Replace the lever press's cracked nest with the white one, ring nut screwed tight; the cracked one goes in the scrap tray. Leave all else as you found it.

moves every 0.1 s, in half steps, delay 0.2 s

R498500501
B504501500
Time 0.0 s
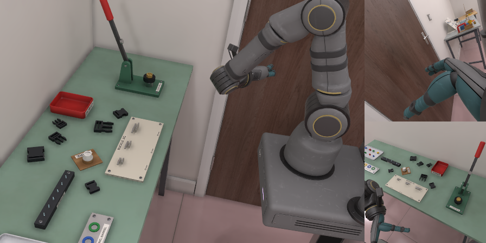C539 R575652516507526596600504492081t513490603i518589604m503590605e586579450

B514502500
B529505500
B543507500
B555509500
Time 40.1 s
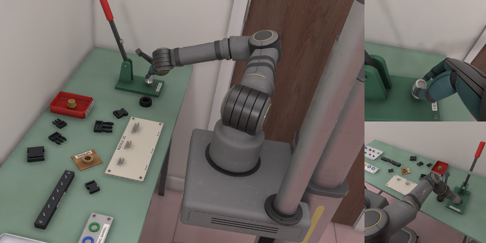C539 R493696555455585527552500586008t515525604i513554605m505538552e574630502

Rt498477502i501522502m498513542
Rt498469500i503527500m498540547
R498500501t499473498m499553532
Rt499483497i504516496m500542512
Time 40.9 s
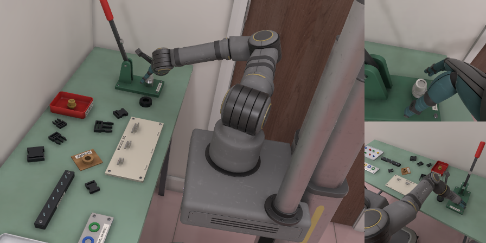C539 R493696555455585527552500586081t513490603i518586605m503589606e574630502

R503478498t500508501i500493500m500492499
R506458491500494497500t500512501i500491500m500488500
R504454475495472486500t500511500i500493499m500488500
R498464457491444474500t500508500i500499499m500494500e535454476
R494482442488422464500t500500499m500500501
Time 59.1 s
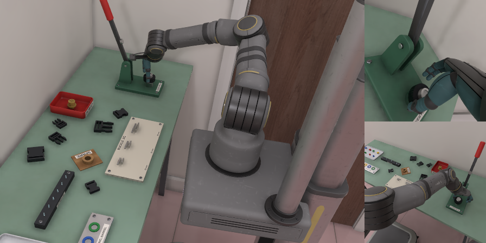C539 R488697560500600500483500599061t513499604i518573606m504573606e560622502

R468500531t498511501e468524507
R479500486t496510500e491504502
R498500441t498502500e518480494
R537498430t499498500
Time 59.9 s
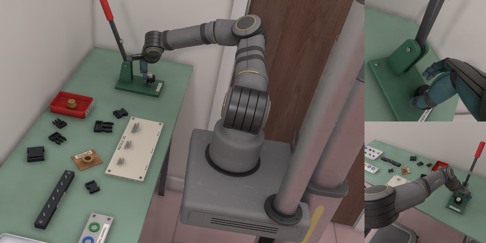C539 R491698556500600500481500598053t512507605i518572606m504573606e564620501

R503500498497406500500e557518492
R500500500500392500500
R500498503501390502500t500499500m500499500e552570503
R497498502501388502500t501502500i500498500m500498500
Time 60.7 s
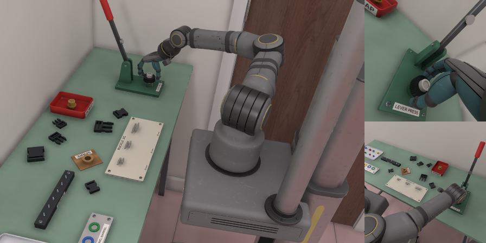C539 R492697556501600500405501530052t512507605i518571605m504571606e577637502

R498500497500412503500t500500499i500497500m500496500e429542516
R498500497501444502500t500503500i500495500m500495500
R499500498503476500500t499498500i500495500m500495500
R499500498502512499500t500505500i500497500m500498500
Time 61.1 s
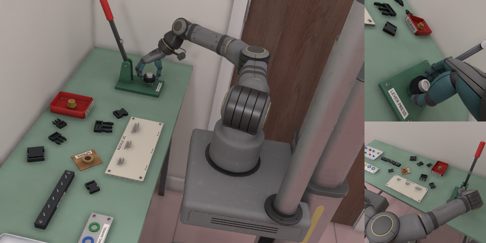C539 R492697556500600499402500482042t513511605i518565605m504566605e569644504

R500500500502542499500t501522495i500487497m500494498
R500500500499578498500t503537487i499478493m500489496
R498500501500606500500t505541484i499474491m500487495e568438481
R497500500500620500500t505537486i499475492m500488496e546390478
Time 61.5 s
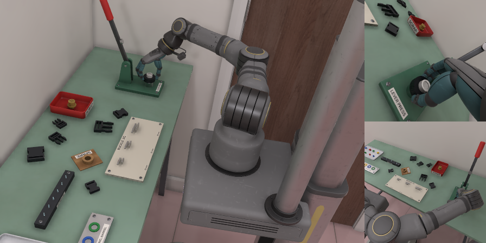C539 R492698556501600500400501494036t512514604i518563605m504563605e571644503

R496500498501620502500i500474491m500486496e493340478
R498504497500614500500t503532489i500478493m500488497e422302469
R499504496498608501500t503526493i499482496m500491498e356298451
R502502499498606501500t505521495i498487497m500493498e318330434
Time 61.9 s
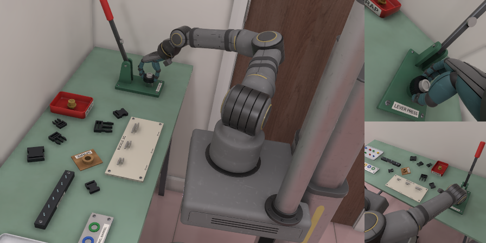C539 R492698555501600500417501556035t511514604i519562605m503562605e573622500

R503498500500608503500t508516497i498489498m501494499
R505494504501620502500t507512498i499490498
R505494504503628500500t506512498m500490498
R505496504503620498500t506517496i498486497m499488497
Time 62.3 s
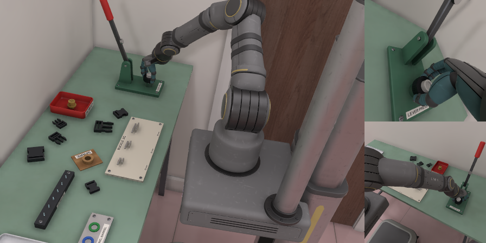C539 R491698555500600499461501592036t511516604i519563605m504566606e547600491

R506496501502598496500t504522494i497482495m500486496e448520501
R500498497500562497500t505527493i498480495
hold
Rm500490497
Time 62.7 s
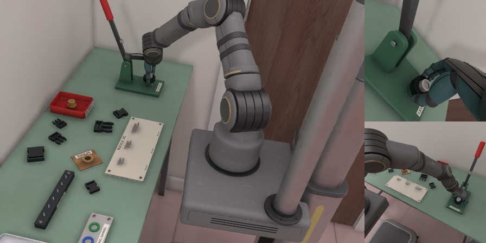C539 R492698556500600500517500599035t510515604i519563605m504563605e537601490

Rt509525493i498483495
Rt509522495i497484496m500491498
Rt509518496i498487497m500493498
Rt504509499i499493499m500497499
R496500498500498500500t499500500i501500500m500501500
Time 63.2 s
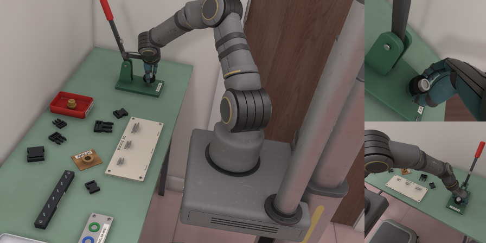C539 R493698556500600500522500598035t511515604i519563605m504562605e537602490

R496500498500496500500t499499500i500501500m500501500
R496500498500494500500t500499500i500501500m500501500
R498498497t500498500i500501500m500502500
R499496498
R499482498t501493500i500507500m500507500
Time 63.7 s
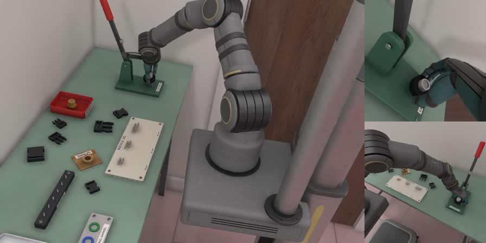C539 R492698556500600500519500598040t510513604i520566606m504565605e537602490

R499460498500502503500t502489500i499513500m500512500
R500434497503512510500t502489500i498513500m500512500
R503416498507526522500t502493500i498507500m500507500
R506412495511540534500
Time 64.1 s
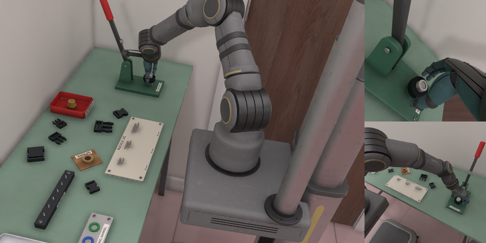C539 R492693555498600500520500598061t511503605i519577606m503576605e538599488

R507418492514548542500
R507428492519552546500e516458455
R507436492522554543500
R504444492523550538500
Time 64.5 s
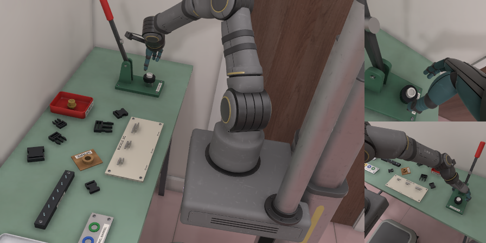C539 R493679555479597510543500590067t512500605i518579606m503578605e541591480

R502454493521542532500
R501468494516530521500
hold
hold
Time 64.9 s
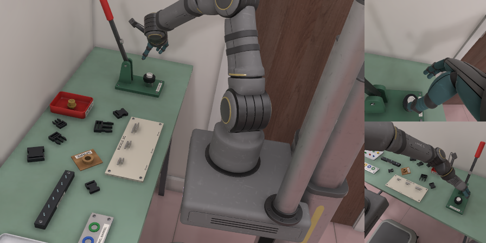C539 R493672554466590527562500578067t512500605i518579606m503578605e542587475

hold
hold
hold
hold
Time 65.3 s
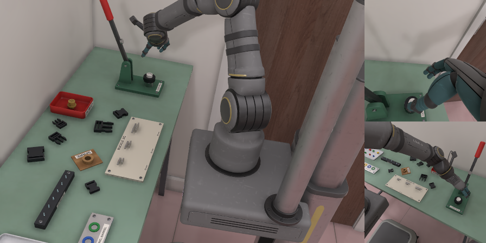C539 R493670554465588531566500575067t512500605i518579606m503578605e541586474

hold
hold
hold
hold
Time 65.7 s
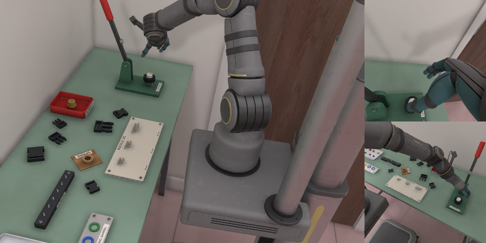C539 R493670554465588531566500575067t512500605i518579606m503578605e541586474

hold
hold
hold
hold
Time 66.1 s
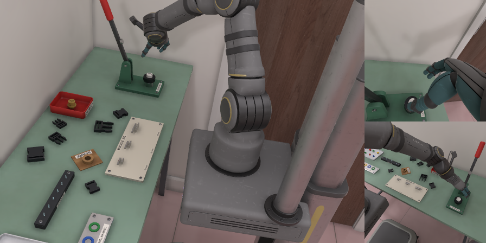C539 R493670554465588531566500575067t512500605i518579606m503578605e541586474

done
